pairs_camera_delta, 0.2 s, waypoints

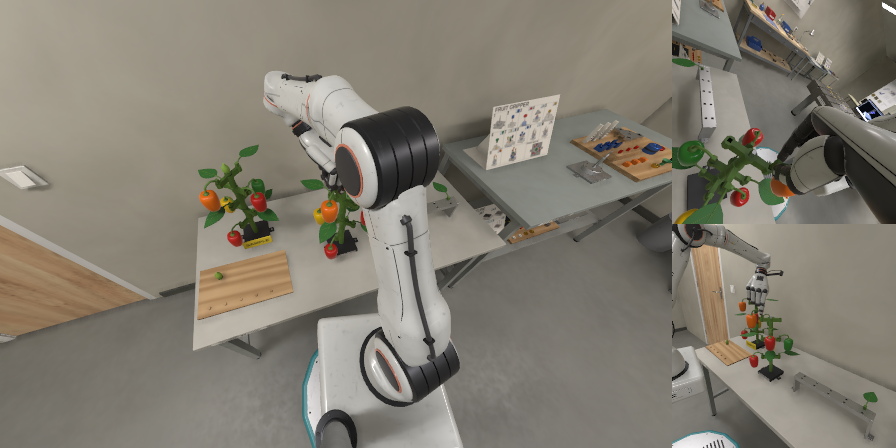R 2 -113 706, 2 68 73, 89 32 -32, 0, tips 22 53 176, 23 81 177, 10 64 89, -15 61 80, -31 59 73. Base. Camera 910, 0 -60 -80

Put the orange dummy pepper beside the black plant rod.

position x=+1 y=+2 z=+3 rotation rx=+0.1 ry=+0.0 rz=+0.0 thumb thumb_x=+2 thumb_y=+18 thumb_z=-6 index index_x=+2 index_y=-17 index_z=-6 middle middle_x=+0 middle_y=-1 middle_z=+1 ring ring_x=+0 ring_y=+0 ring_z=+0 little little_x=+1 little_y=+0 little_z=+1
